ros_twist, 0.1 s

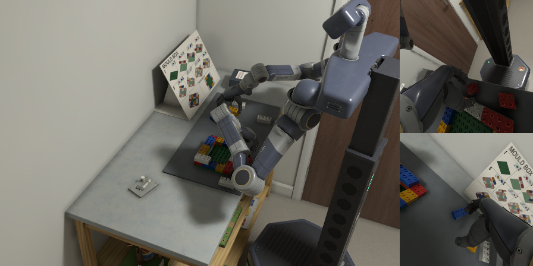R 508 -50 88, 1 0 -100, 94 34 1, 71, tips 15 4 124, 24 90 125, 6 90 125, -10 40 66, -22 39 60. L 309 152 71, 0 1 -100, 56 83 0, 39, tips 15 -20 125, 23 -74 125, 7 -74 125, -10 -40 66, -21 -39 60. Base. Camera -300 1441 1269, 43 -66 -62, -83 -56 3

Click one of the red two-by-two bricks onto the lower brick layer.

right_twist: {linear: {x: 0.042, y: -0.221, z: -0.005}, angular: {x: 0.00, y: 0.01, z: 0.09}}
right_gripper: {position: 0.071}
right_thumb: {thumb_x: 0.000, thumb_y: 0.000, thumb_z: 0.000}
right_index: {index_x: 0.000, index_y: 0.000, index_z: 0.000}
right_middle: {middle_x: 0.000, middle_y: 0.000, middle_z: 0.000}
right_ring: {ring_x: 0.000, ring_y: 0.000, ring_z: 0.000}
right_little: {little_x: 0.000, little_y: 0.000, little_z: 0.000}
left_twist: {linear: {x: -0.019, y: -0.056, z: -0.046}, angular: {x: -0.01, y: 0.01, z: -0.26}}
left_gripper: {position: 0.039}
left_thumb: {thumb_x: 0.000, thumb_y: 0.000, thumb_z: 0.000}
left_index: {index_x: 0.000, index_y: 0.000, index_z: 0.000}
left_middle: {middle_x: 0.000, middle_y: 0.000, middle_z: 0.000}
left_ring: {ring_x: 0.000, ring_y: 0.000, ring_z: 0.000}
left_little: {little_x: 0.000, little_y: 0.000, little_z: 0.000}
cmd_vel: {linear: {x: 0.000, y: 0.000}, angular: {z: 0.00}}
